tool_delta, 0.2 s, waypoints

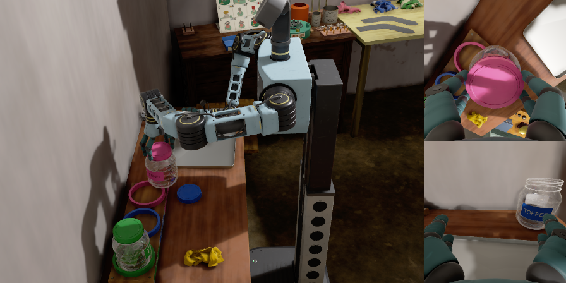R -200 1176 1780, -98 18 -2, -2 0 100, 112, tips 19 -81 121, 19 81 121, -19 81 122, -19 -81 122. L -264 1063 1431, 0 100 0, 76 0 65, 82, tips 19 48 131, 19 -50 131, -19 -51 131, -19 49 132. Base. Camera 1272, -3 59 81, 100 6 0

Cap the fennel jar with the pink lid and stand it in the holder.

R504562515483500503500t500499500i500500500m500500500r500500500 L500482499500500461485t499465495i503556486m503555487r503447487 B500500500
